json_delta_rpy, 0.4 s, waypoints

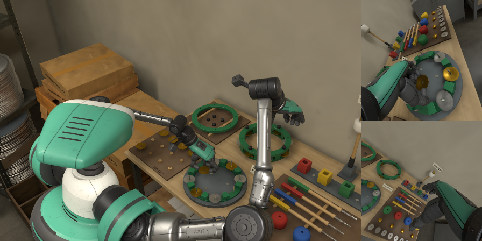R 536 -307 417, 0 0 -100, 100 0 0, 96, tips 15 -12 123, 21 106 124, 4 106 125, -13 107 122, -28 104 102. L 514 -17 64, 0 1 -100, -41 91 1, 23, tips 17 -21 107, 16 -73 108, 6 -43 69, -10 -41 61, -22 -40 55. Base. Camera -223 -769 1107, 52 61 -60, 73 -68 -6

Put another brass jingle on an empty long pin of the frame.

{"right": {"position": {"x": -0.3, "y": 0.0, "z": 0.1}}, "left": {"position": {"x": 17.5, "y": -99.5, "z": -0.2}, "rotation": {"roll": -0.2, "pitch": -0.4, "yaw": 0.1}, "grip": 0.20, "thumb": {"thumb_x": 0.3, "thumb_y": -2.3, "thumb_z": -0.4}, "index": {"index_x": 0.1, "index_y": 1.8, "index_z": -0.5}, "middle": {"middle_x": 0.0, "middle_y": 0.0, "middle_z": -0.1}, "ring": {"ring_x": -0.2, "ring_y": -0.3, "ring_z": -0.1}, "little": {"little_x": 0.3, "little_y": 0.0, "little_z": 0.0}}}
